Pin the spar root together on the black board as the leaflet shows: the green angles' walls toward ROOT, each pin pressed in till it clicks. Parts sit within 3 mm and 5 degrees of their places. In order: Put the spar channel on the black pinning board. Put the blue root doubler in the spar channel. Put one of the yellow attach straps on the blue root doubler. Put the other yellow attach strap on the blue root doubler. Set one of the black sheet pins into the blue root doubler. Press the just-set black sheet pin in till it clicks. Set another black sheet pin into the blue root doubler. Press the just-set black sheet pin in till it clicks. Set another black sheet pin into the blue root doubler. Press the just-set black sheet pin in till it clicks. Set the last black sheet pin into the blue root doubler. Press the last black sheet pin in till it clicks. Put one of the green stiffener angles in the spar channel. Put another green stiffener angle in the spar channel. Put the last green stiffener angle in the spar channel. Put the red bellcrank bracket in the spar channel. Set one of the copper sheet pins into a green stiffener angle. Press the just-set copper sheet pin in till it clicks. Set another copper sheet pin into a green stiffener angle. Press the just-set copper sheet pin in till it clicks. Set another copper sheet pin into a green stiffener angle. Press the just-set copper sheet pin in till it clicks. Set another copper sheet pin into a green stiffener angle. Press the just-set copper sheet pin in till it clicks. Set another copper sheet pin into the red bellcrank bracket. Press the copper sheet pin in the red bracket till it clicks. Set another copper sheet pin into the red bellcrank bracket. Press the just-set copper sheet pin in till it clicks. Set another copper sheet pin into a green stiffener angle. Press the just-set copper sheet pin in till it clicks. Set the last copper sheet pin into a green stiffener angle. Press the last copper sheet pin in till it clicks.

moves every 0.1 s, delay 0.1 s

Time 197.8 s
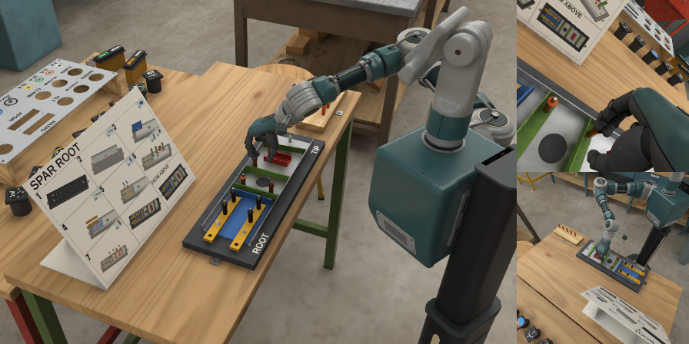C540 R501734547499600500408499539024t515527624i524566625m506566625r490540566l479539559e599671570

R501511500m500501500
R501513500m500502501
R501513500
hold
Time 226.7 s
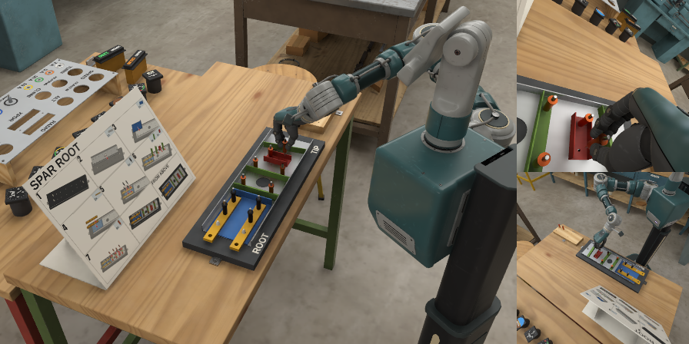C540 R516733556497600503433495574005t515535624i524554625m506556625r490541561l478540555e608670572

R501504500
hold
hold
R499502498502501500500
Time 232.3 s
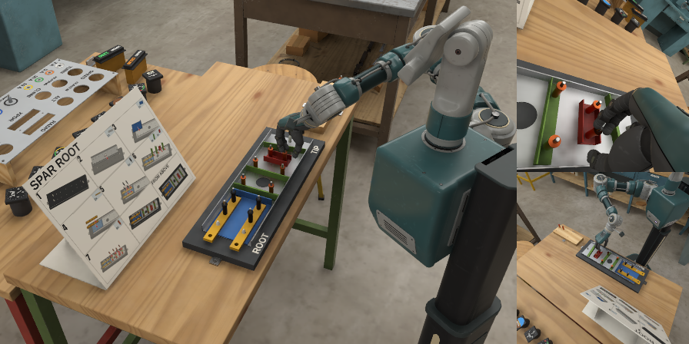C540 R520732553500600499434500575028t515527624i524570627m507570626r490540566l479539559e609669572

R510476518501501500500i500497499m500498499
R516484532501502500500i500497499m500497499
R520492542500503500500m500497499e535497500
R522498547500503500500e537500499
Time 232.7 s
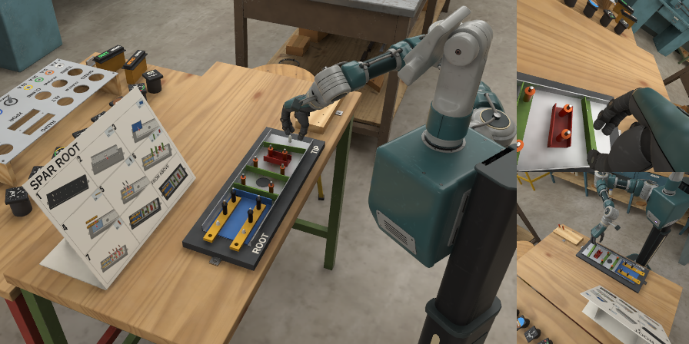C540 R526725566500600500436500576025t515527624i523567626m507567625r490540566l479539559e621666572

R522500547501502501500e533502497
R522501547501502501500
R522500547501502500500
R522500546501503500500
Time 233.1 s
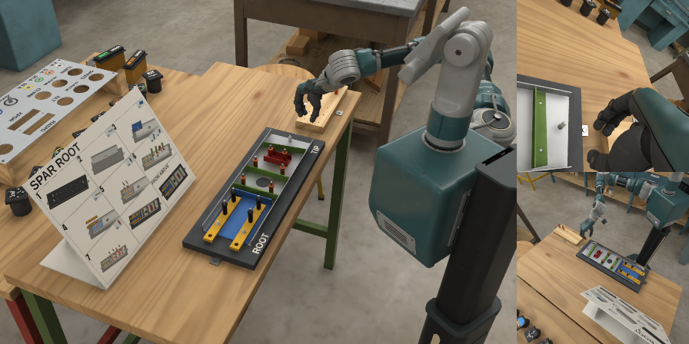C540 R536725588499600501438499578025t515527624i523567626m507567625r490540566l479539559e634667570

R522500546501503501500
R522500546501502501500e517502496
R522501546501502500500
R521500546501503500500
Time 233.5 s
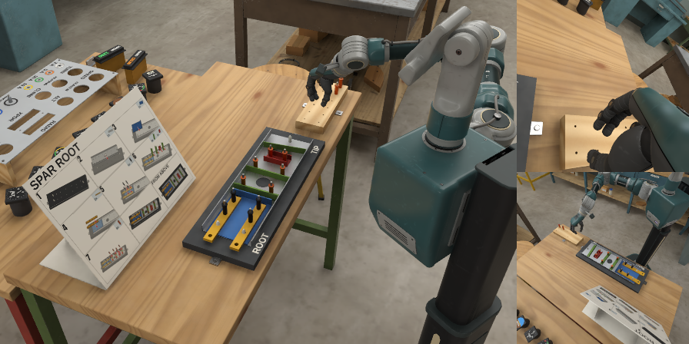C540 R545725609498600502441498581025t515527624i523567626m507567625r490540566l479539559e642668569

R521500546501503501500
R522500546
R523501546501502500500e500502500
R522500546502503500500
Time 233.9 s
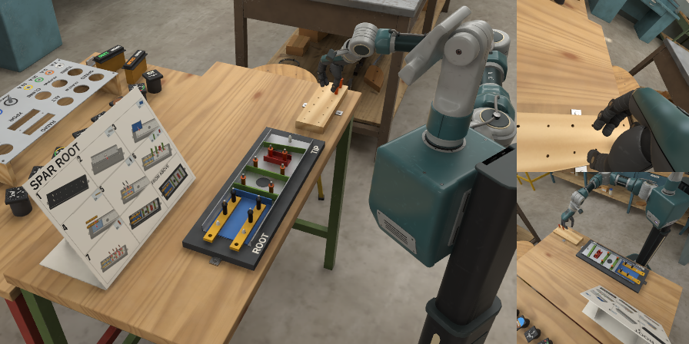C540 R555726630497600502444497583025t515527624i523567626m507567625r490540566l479539559e643670569

R521500546502503501500
R521503545501502501500
R520507542501502500500
R513516528
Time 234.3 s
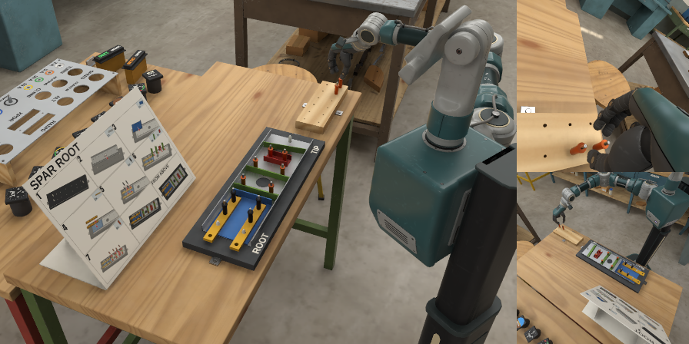C540 R564727650497600504447495585025t515527624i523567626m507567625r490540566l479539559e638673570

R506524513501501500500
R502525502e495509501
R501520498
R500510498
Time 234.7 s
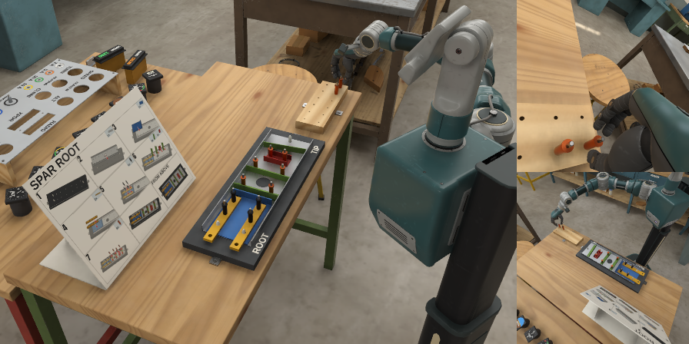C540 R566737654497600504447495585025t515527624i523567626m507567625r490540566l479539559e636677571

R499503498
hold
hold
Rt500503500i500496500m500497500
Rt500505500i500494500m500495500
